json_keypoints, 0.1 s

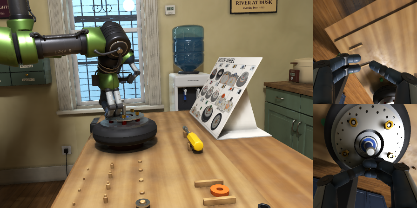R 403 -20 105, 0 -1 -100, 46 -89 1, 0, tips 0 -8 127, 12 5 128, -12 4 128. L 444 362 169, 0 0 -100, 87 -49 0, 16, tips 0 17 129, 12 -16 131, -12 -15 131. Base. Camera 486 -800 284, 7 98 -18, 100 -8 -4
{"right": {"points": [403.2, -18.7, 224.8, 398.7, -11.5, 104.7, 407.8, -29.3, 105.0], "thumb": [0.0, -7.8, 127.2], "index": [11.5, 4.9, 128.3], "middle": [-11.5, 4.4, 128.4]}, "left": {"points": [444.4, 362.0, 289.2, 459.9, 353.0, 169.2, 428.6, 370.4, 169.2], "thumb": [0.0, 17.1, 129.5], "index": [11.5, -16.1, 131.0], "middle": [-11.5, -15.4, 130.5]}, "base": [0.0, 0.0, 0.000]}

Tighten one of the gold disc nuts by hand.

{"right": {"points": [406.5, -20.8, 224.3, 407.8, -11.5, 104.3, 404.3, -31.2, 104.4], "thumb": [0.0, -2.9, 124.6], "index": [11.5, 4.5, 128.2], "middle": [-11.5, 2.8, 127.3]}, "left": {"points": [445.0, 361.5, 289.2, 460.5, 352.6, 169.2, 429.0, 370.2, 169.2], "thumb": [0.0, 17.4, 129.5], "index": [11.5, -16.0, 131.0], "middle": [-11.5, -15.4, 130.2]}, "base": [0.0, 0.1, 0.000]}
